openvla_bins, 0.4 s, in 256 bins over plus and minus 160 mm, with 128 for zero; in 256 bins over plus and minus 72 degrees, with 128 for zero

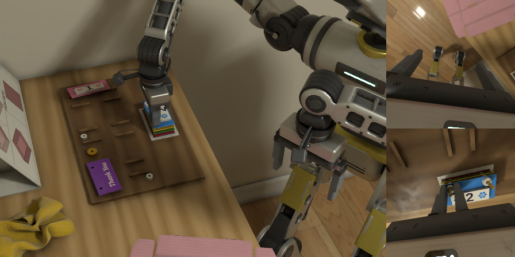R -97 -26 1634, -1 73 68, -32 -65 69, 15. L 210 92 1210, -1 73 68, -77 -44 46, 110. Base. Camera 1159, 1 -73 -68

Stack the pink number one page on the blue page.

128 129 129 128 128 128 70 128 128 128 128 128 128 255 128 128 128
